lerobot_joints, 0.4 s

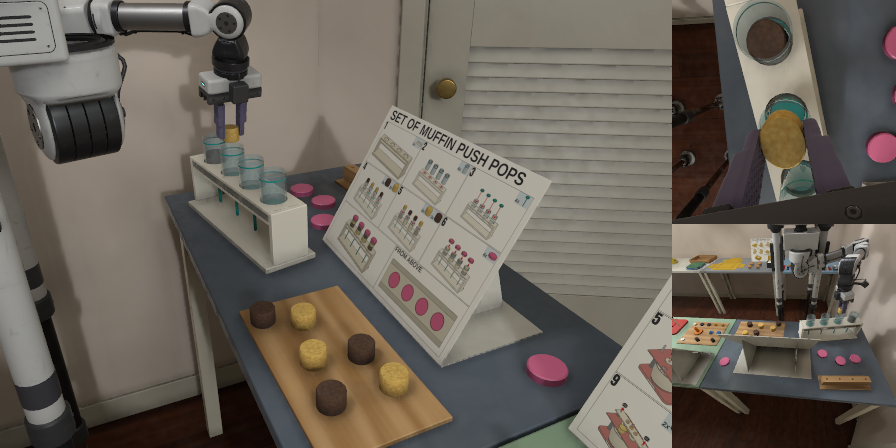R joints -100 103 78 132 81 97 51, 529 225 208, -2 20 -98, 99 11 0, 31. Torso joints 608. Base. Camera 187 -840 550, 43 78 -45, 88 -48 0
{"j1.pos": -99.8, "j2.pos": 103.1, "j3.pos": 78.1, "j4.pos": 131.7, "j5.pos": 81.5, "j6.pos": 97.2, "j7.pos": 50.8, "grip.pos": 29, "t1.pos": 607.6, "forward.pos": 0.0, "left.pos": 0.0, "turn_left.pos": 0.0}

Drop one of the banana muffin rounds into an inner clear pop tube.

{"j1.pos": -99.7, "j2.pos": 102.7, "j3.pos": 79.2, "j4.pos": 132.1, "j5.pos": 82.5, "j6.pos": 96.7, "j7.pos": 50.4, "grip.pos": 27, "t1.pos": 607.6, "forward.pos": -0.1, "left.pos": -0.1, "turn_left.pos": 0.0}
